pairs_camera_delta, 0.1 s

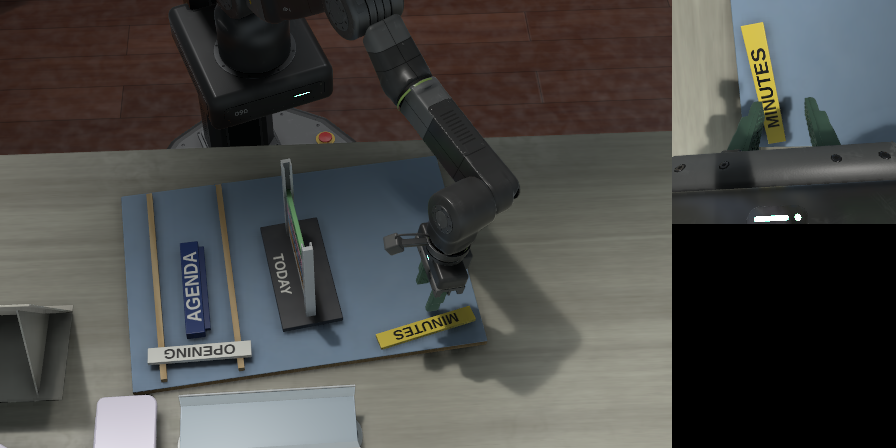R 149 109 1813, -14 58 80, -25 -81 54, 42. Camera 1619, -1 -59 -81

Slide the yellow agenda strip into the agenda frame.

position x=+17 y=+26 z=+16 rotation rx=-3.3 ry=-4.2 rz=-1.7
